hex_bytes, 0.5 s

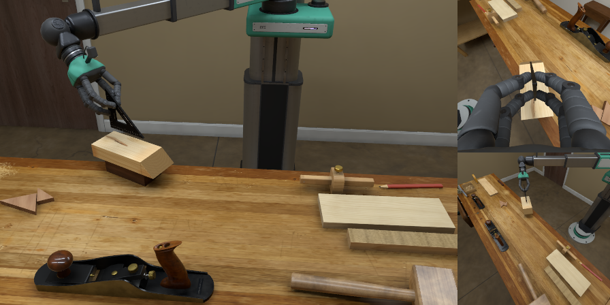R -305 493 1022, 61 67 -44, -59 1 -80, 0, tips 18 -9 144, 18 7 145, -18 9 146, -18 -6 145. Camera 685, 0 53 85, 100 0 0

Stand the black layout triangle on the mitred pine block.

699803947800800800FFF800800800800800800800800800800800800
